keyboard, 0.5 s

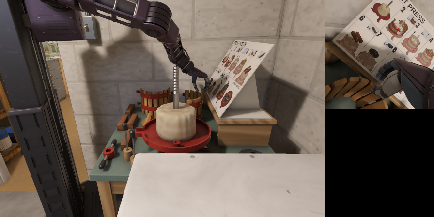R 180 256 870, 14 99 0, 99 -14 -5, 24, tips 13 21 105, 18 58 105, 3 57 105, -10 58 102, -23 60 92. Base. Camera 423, -1 38 93, 100 3 0

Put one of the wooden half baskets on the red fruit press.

> d2 f27 s3 k1 x1
